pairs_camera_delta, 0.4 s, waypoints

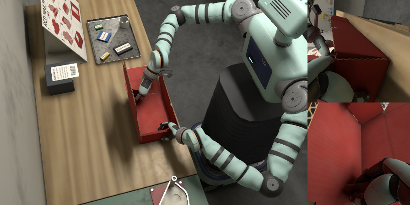R -63 -27 1429, -34 41 85, -38 76 -53, 0, tips 11 36 103, 18 46 104, 4 51 104. L 36 141 1318, -61 50 61, 25 86 -45, 12, tips 11 -33 103, 18 -57 105, 4 -58 104. Base. Camera 1216, 6 -53 -85

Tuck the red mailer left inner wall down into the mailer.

R: position x=-2 y=+0 z=+2 rotation rx=+0.3 ry=+0.1 rz=+0.0 thumb thumb_x=+1 thumb_y=+7 thumb_z=-3 index index_x=-1 index_y=-6 index_z=-2 middle middle_x=+0 middle_y=-1 middle_z=+0 | L: position x=+1 y=+0 z=-3 rotation rx=+0.0 ry=-0.8 rz=+1.2 grip=-12 thumb thumb_x=+3 thumb_y=-31 thumb_z=-17 index index_x=+0 index_y=+16 index_z=-5 middle middle_x=+0 middle_y=+6 middle_z=-1 | base forward=+0 left=+0 turn_left=+0.0
